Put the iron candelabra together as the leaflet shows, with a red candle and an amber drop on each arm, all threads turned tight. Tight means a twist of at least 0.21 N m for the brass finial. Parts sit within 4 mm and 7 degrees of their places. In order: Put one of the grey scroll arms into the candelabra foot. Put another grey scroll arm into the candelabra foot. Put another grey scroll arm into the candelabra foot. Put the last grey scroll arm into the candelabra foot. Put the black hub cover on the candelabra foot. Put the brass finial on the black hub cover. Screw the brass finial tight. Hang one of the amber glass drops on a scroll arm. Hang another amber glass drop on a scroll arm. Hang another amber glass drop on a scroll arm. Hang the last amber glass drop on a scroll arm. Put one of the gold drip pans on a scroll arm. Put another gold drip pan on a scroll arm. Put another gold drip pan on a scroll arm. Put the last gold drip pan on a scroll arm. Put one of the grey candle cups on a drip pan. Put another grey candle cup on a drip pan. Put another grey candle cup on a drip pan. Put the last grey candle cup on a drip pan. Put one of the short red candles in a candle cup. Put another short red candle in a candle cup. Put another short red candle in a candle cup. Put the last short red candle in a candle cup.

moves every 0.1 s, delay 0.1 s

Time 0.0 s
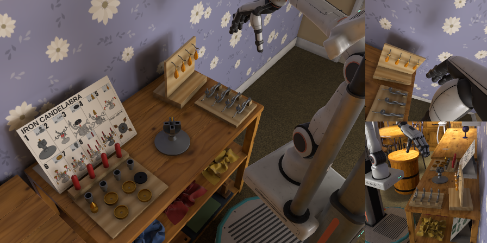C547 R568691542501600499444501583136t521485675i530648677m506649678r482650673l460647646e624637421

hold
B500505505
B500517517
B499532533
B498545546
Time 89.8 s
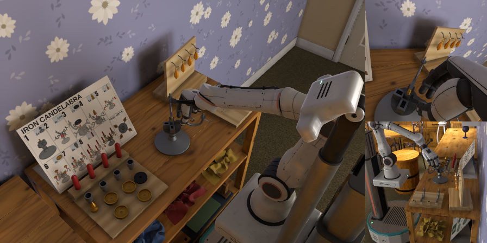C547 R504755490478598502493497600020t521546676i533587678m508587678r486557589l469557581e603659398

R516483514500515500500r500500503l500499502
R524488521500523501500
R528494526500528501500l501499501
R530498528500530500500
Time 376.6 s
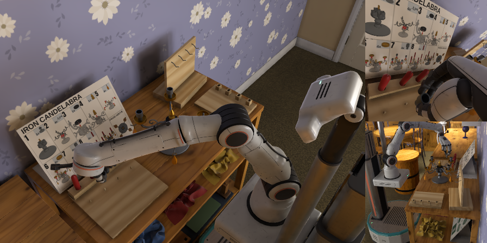C547 R431759423500600500497500600019t521545677i534585679m508586678r485560580l469559572e540670404

R544469533500511499500
R545471533500511499500
R546472534501512498500
R546474534501512498500
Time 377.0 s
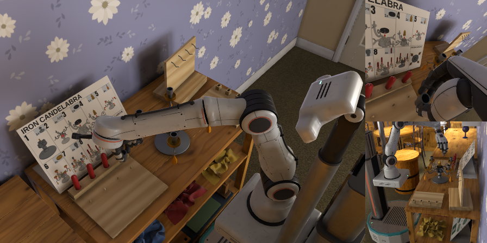C547 R452744438499600499515502599019t521545677i534585678m509586678r485560580l469559572e555662409

R546475534500511499500
R547475535500511499500
R547477535501512498500
R547479535501512498500
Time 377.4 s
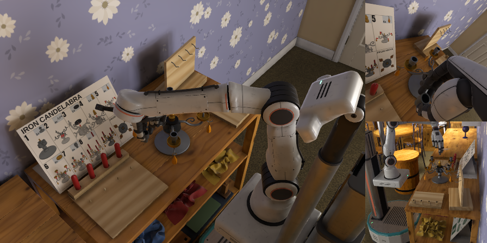C547 R472733453499600498531502595019t521545677i534585678m509586678r485560580l469559572e570658411

R548480536501512499500
R549483535500512499500
R549485536500512499500
R549489537501512499500
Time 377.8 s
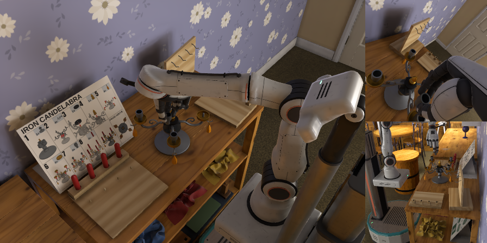C547 R492725468498600498547502588019t521545677i534585678m509586678r485560580l469559572e583656411

R549493538501512498500
R548501536501512498500
R546510534501512499500
R537522528501510499500
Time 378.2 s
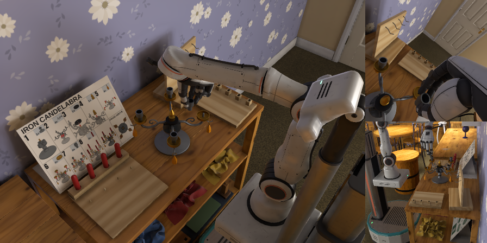C547 R513722483498600498562503578019t521545677i534585678m509586678r485560580l469559572e590656408

R526529520501507498500
R515529511
R506522504
R502512501
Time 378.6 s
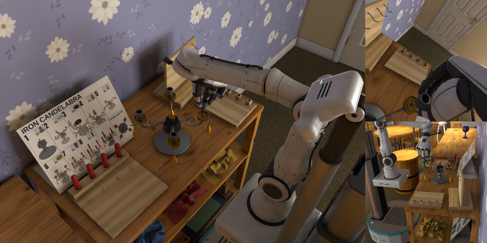C547 R526733492498600498570503571019t521545677i534585678m509586678r485560580l469559572e591656407

R501504500501501500500
hold
Rt501510498i499493498m500497499
hold
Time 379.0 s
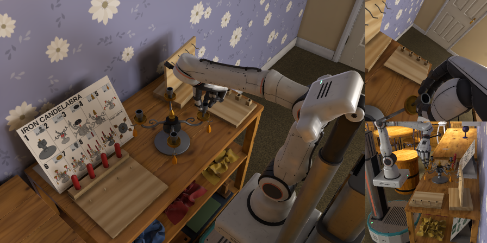C547 R526736492498600499571502571019t521545677i534585678m509586678r485560580l469559572e591656407

hold
R500500500
hold
hold
R500499500
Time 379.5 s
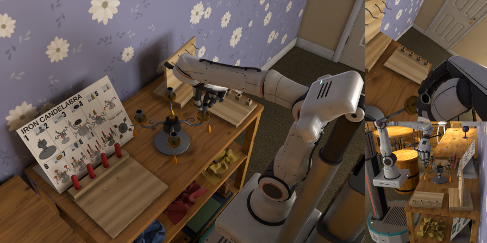C547 R526736492499600499571501571019t521545677i534584679m509586678r485560580l469559572e591656407

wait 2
R501501501
R501503501499500500500
R500504501
R500503501
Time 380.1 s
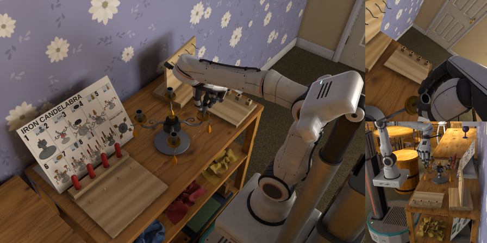C547 R526737493499600499571502571019t521545677i534584679m509586678r485560580l469559572e590656407

R500503500
R501503500
R501504500
R500504500
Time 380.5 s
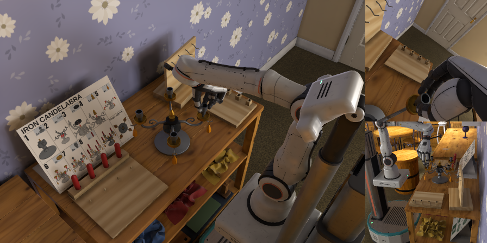C547 R526739493499600498571502571019t521545677i534584679m509586678r485560580l469559572e590656408

R500505500
R500505500
R501505500t502513497i498492498m500495498
R501504499t502514496
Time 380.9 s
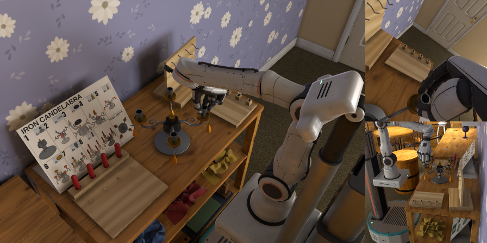C547 R526741493499600498571502571019t521545677i534584679m509586678r485560580l469559572e589656408

R500503500i498491497
R500501500
Rm500494497
hold
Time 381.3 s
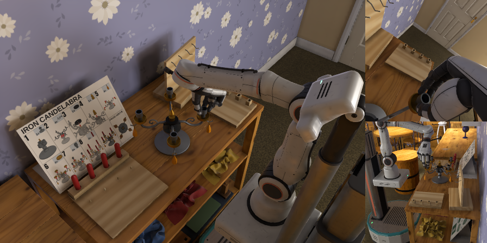C547 R526743493499600498571502571019t521545677i534584679m509586678r485560580l469559572e589656408

hold
hold
Rt501507498i499496499m500498499
Rt500501500i500500501m500500501
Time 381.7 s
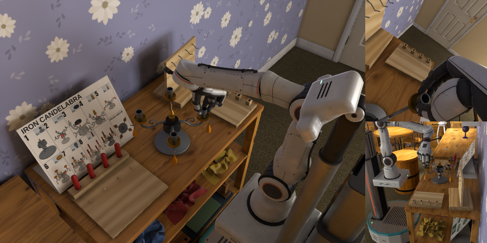C547 R526743493499600498571502571019t521544677i534584679m509586677r485560580l469559572e589656408

Rt500499500i500501500m500501500
Rt500498500i500501499m500501499
Rt500498500i500502499m500502499
Rt500498500i500503500m500503500
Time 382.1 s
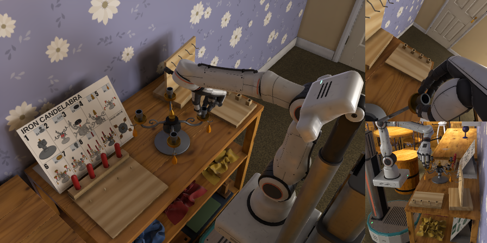C547 R526743493499600498571502571023t520542677i534586678m509588677r485560580l469559572e589656408

Rt501493500i500510500m500508501r500500504l501498504
Rt501495500r500498505l500498504
Rr501496506l501497508
Rr500498508l500499505
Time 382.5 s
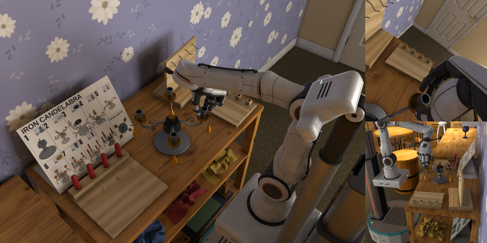C547 R526743493499600498571502571038t521536677i534595678m509596678r486559584l469557576e589656408

Rl501500504
Ri499500500r500501505l501500502
R501496500r500500503l501500502
R501490500l500500502
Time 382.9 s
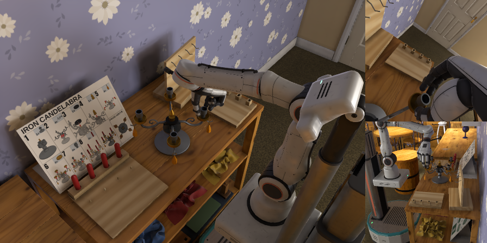C547 R526743493499600498571502571038t521536677i534596678m509596678r486557591l469556581e589656408

R500486500r500500502l500500502
R500486500r500500501
R501490500l501499501
R501495500
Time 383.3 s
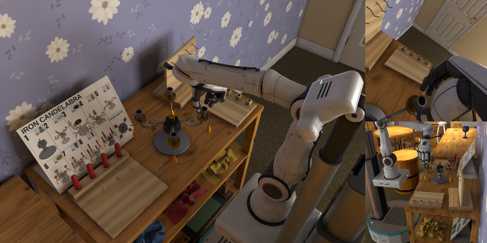C547 R525737493499600499571502571038t521536677i533596678m509596678r486557594l469556584e590656407

hold
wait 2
Rt500495501i500508502m499495497
Rt500479502i497525503m498477480
Rt500464501i496540500m499470457
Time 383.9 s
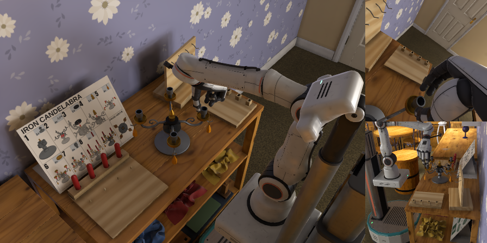C547 R526736493499600498571502571040t521535677i533598679m509595677r486557594l470555584e590656407

Rt501461498i493535497m501476443
Rt501472497i492525495m502490454
Rt500483497i493512497m501497479
Rm500499492
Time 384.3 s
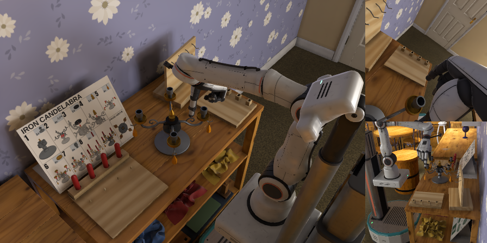C547 R526736493499600498571502571090t522491677i526643678m509562615r486557594l470555584e590656407

Rm500500496
R500498500t500507501i499498500
R498490499500499500500t500513501i500494501m500501498
R494481498500497500500t500516501i500490501
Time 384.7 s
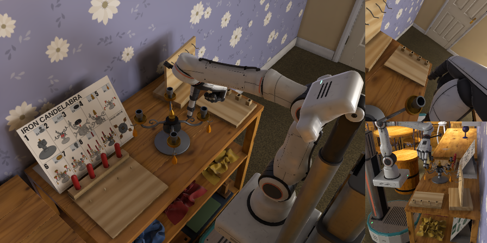C547 R525736493499600498571502571095t521487675i522645677m509561606r486557594l470555584e590656407

R483474494500491500500t500513500i500493499
R469473489500485500500t500513500i500494498
R456479485500479500500t500514500i500493499
R448487482500475500500t500514500i500489500
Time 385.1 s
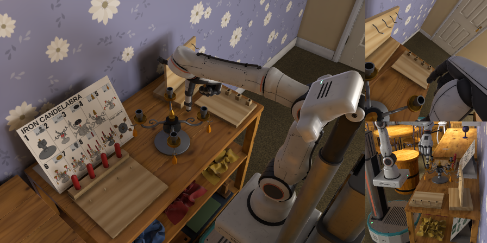C547 R520728491499600498563502577072t522504676i522633678m509562605r486557594l470555584e590656408

R444495481500474500500t500511500i500487500
R443500480500473501500t500510500i500487500
R443505480500472501500t500509500i500488500
R444508480500473502500t500508500i500488500
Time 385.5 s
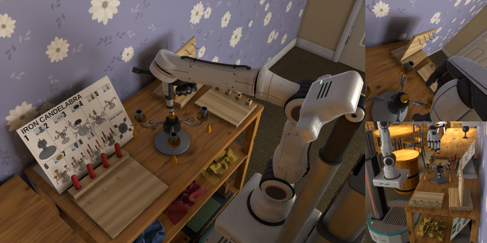C547 R494723482502600499526501596046t521522676i522617678m509562605r486557594l470555584e585656411

R445512480500474502500t500508500i500488500
R445515480500473502500t500508500i500488500
R446519481500474502500t500499500i500499500
R448522482500475503500t500504499i500495499m500500498r500500498l500501499
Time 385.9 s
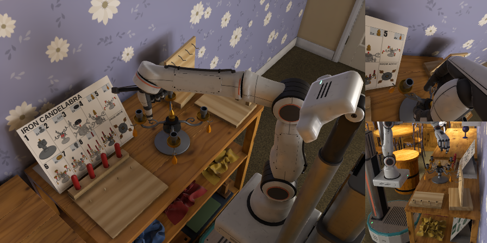C547 R469728474504600500486501599028t521532677i522601678m509562605r486557594l470555584e576657413

R449527482500475503500t500503500i500496500m500500501r500499500l500500501
R453531484500477503500t500503500i499496500m500500501r500500501l500500501
R461536487499481503500t500502500i499498500r500500501
R471537489499486503500t500503499i500496499m500500499r500500499l501500499
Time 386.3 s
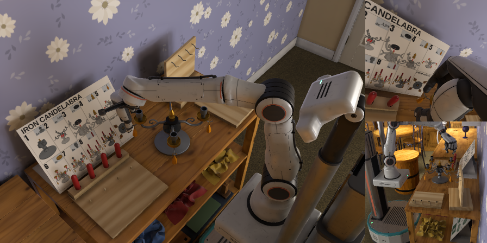C547 R447740466504600501451501587023t522535676i522597678m509562605r486557594l469555585e565659415

R484531494500492503500t500500501i500499500m500500501r500500499l501500500
R494523497500496502500t500501500i500498500m499500500l501500500
R500512500t500505499i500494499m500500497r500501497l500501498
R501504501t500502500i500499500m500501500r500501500l500501500
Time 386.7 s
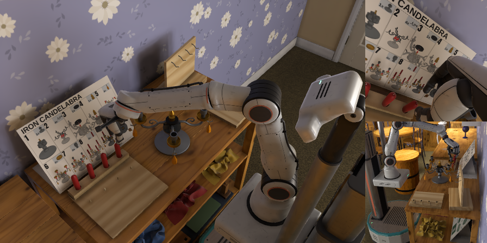C547 R438753463503600501439501579021t522536677i522596678m509562605r486557593l470555585e558662417

Rt499499501i499502501m500500501r500500501l500500501
hold
Rm500500501
hold
R502499500
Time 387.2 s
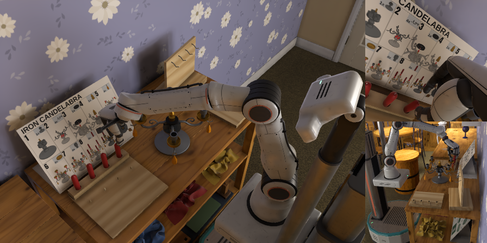C547 R437755463502600501439501579021t521537677i521597679m509562605r486557594l470556585e558662417

hold
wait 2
R502509500
R503519500
R502522501
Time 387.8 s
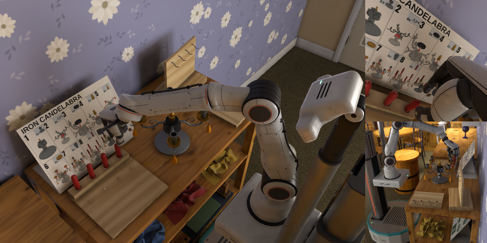C547 R438757463502600500439501579021t521537677i521597679m509562605r486557594l470556585e558662417

R501519501
R502517500500500501500
R502514500
R502508500
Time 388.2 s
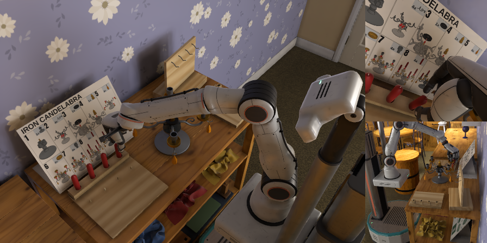C547 R438765463501600500439501579021t521537677i521597679m509562605r486557594l470556585e555663417

R501502500
hold
Rt500504500i500495500
Rt500506500i500493500
Rt500506500i500492500
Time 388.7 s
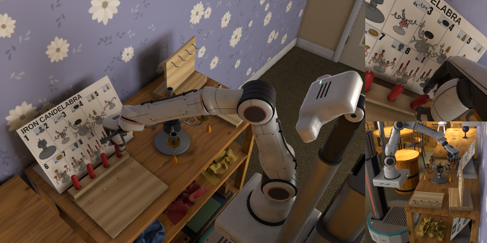C547 R438768463501600500439500579019t521538677i521596679m509562605r486557594l470556585e555663418

Rt500505500i501492500
Rt500505500i501492500m499500500
Rt500505500i501492500
Rt500502499i500496499
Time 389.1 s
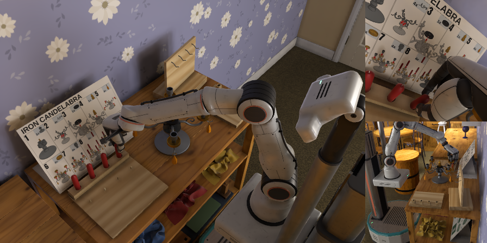C547 R438768463501600500439500579007t521545677i522586679m509562605r486557594l470556585e555663418

Rt501506498i501493497m501500499r500500499l500500499
Rt501511497i502489496m501500495r500500496l501500496
Rt501515496i502488496
Ri502488496m500500495r500500496l501501496
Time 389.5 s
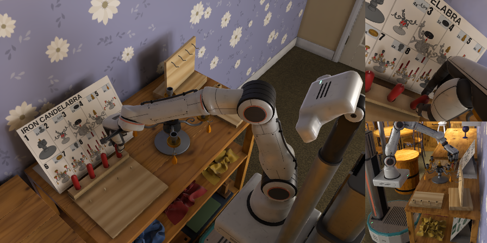C547 R438768463501600500439500579006t521545677i523583678m509562603r486557592l470556583e555663418

Ri502487496m500500496r500500496l501501496
Rm500500496r500500496
Rm500500496r500501496l500501497
Rm500500496r499501496l500501497
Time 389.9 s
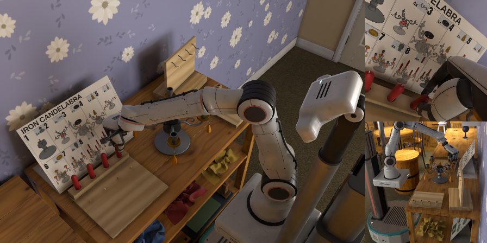C547 R438768463501600500439500579005t521546677i523583678m509562597r486557587l470557578e555663418

R501497500m500500496r499501496l500501497
R501489500t502513496m500500496r499501496l500501497
R501479500m500501496
R502469500r500502498l500501498
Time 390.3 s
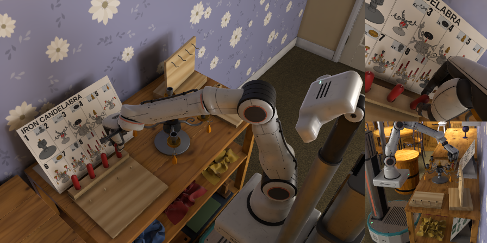C547 R438766463501600500439500579005t521546677i523583678m509562592r486558582l469558574e555663417

R503461501
R504450504500502500500
R507444507500504500500m500501499r499502499
R511442512500506500500
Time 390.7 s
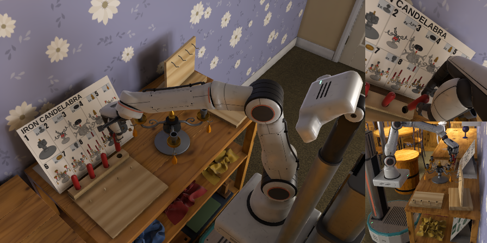C547 R438750464501600501440500580006t521546676i523583678m509563590r486560580l469559572e560661416

R516444518500508499500
R521449525499512499500
R526455530499515499500
R531462536500518499500
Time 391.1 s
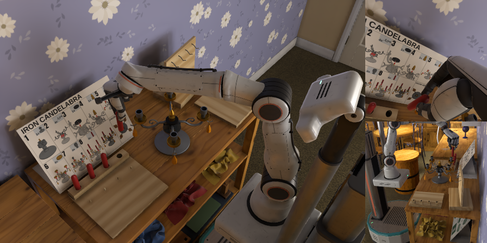C547 R444726471501600500450500587006t521546676i523583678m509564589r485561579l469559572e565659416

R535470540500520499500
R538478543500522499500
R539485545500523498500
R539493546500524498500
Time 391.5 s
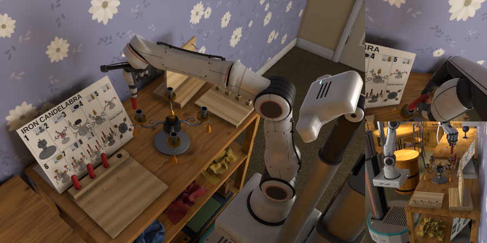C547 R457713485500600499474501596006t521546676i523583678m509564589r485561579l469559572e567659418

R540499547500524498500
R541504547501524498500
R540509546501524498500
R536513541500521499500
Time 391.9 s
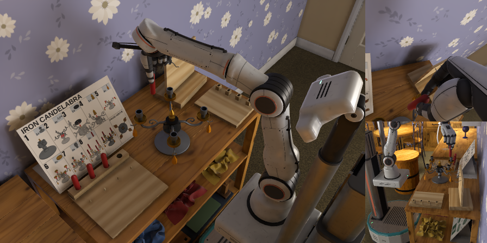C547 R476710507500600498513502599006t521546676i523583678m509564589r485561579l469559572e565660423

R531515536500518499500
R523514526501513498500
R514513515501508498500
R507508507501504499500
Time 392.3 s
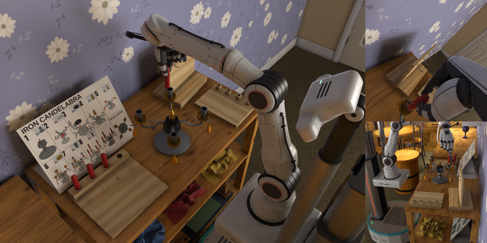C547 R489716522500600497539502592006t521546676i523583678m509564589r485561579l469559572e563662428

hold
hold
hold
R501501499
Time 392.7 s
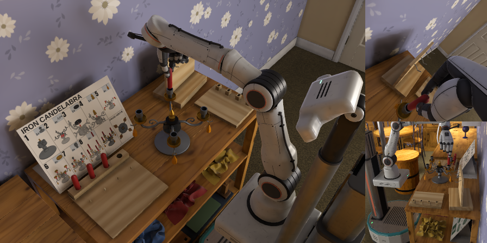C547 R490718524501600498542502591006t521546676i523583678m509564589r485561579l469559572e562662429

R501502499501500499500
R501503499
R501503499
R501503499
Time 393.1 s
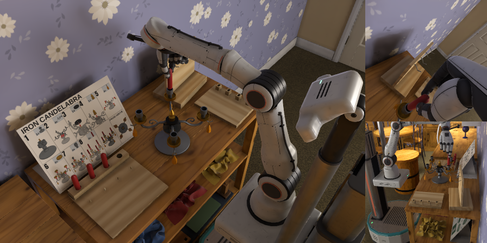C547 R490719524502600499542500591006t521546676i523583678m509564589r485561579l469559572e562662429

R501502499
R501502499
R501503499
R501504499
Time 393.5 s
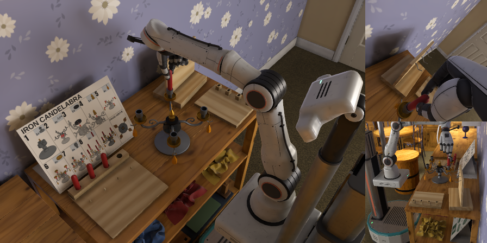C547 R490721523502600499542500591006t521546676i523583678m509564589r485561579l469559572e562662429

R501504500
R501504500
R501504499
R501504499
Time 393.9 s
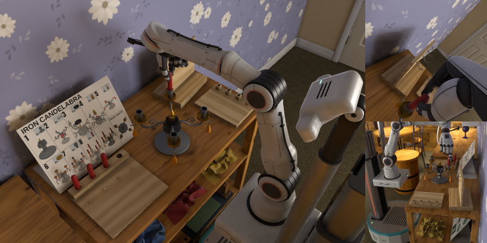C547 R490723523502600499542500591006t521546676i523583678m509564589r485561579l469559572e562662429

R501503499
R502502499
hold
R501499500
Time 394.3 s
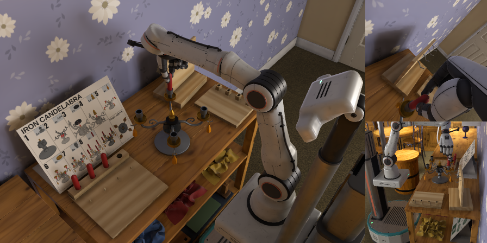C547 R490725523502600499542500591006t521546676i523583678m509564589r485561579l469559572e562662429

R501499500
hold
Rt501506498i501493498
Rt499500500i500499500
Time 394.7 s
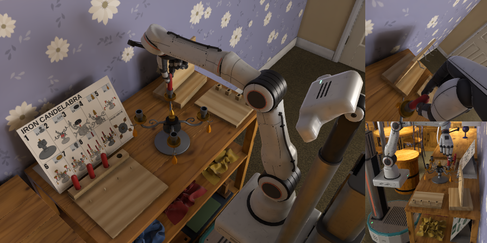C547 R490725523502600499542500591006t521546676i523583678m509564589r485561579l469559572e562662429

Rt500499500i500501500
Rt500499500i500502500
Rt501499500i500502500
Rt500498500i499503500
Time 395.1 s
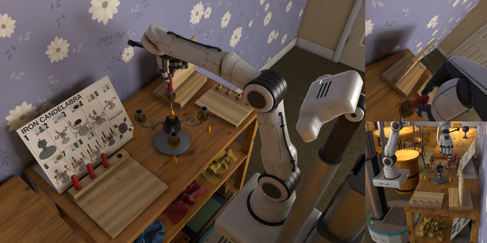C547 R490725523502600499542500591010t521544677i523585679m509564589r485561579l469559572e562662429

Rt500492500i499509499m500497504r500498505l501498504
Ri499510499m500499505l500498504
Rt500496500m499499511r500498510l501497508
Rm499501507l501499505
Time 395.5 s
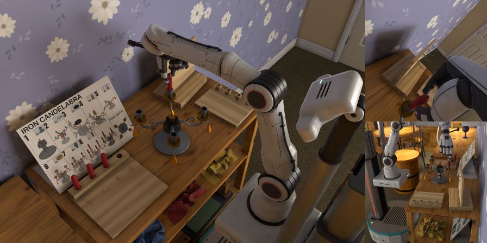C547 R490725523502600499542500591019t521537677i522593678m510562593r485559583l469558575e562662429

R501494500m500500503r500500505l501500504
R501483500m500500503r500500503l501500502
R500475498m500500503r500500503l500500502
R498473496500499500500m500500503r500499502l500500502
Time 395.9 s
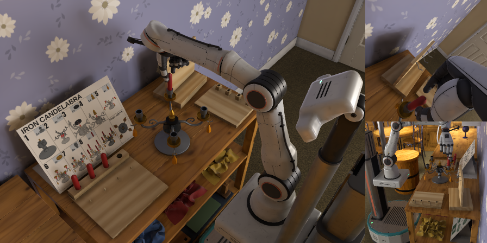C547 R490720523502600499542500591021t521537677i522597678m509562600r486558591l469556582e562662429

R491477487500495500500m500500503r500499502l501500502
R480485475500489500500m500500503
R470492463500484500500m500500503l501499501
R463499455500482500500
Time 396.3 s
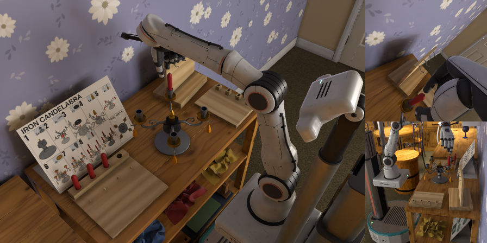C547 R483712516502600499531500595021t521537677i522597678m509562604r486557594l470556584e562662427

R460505451500481501500
R460508452500480501500
R461511452500480501500
R461513452499480501500
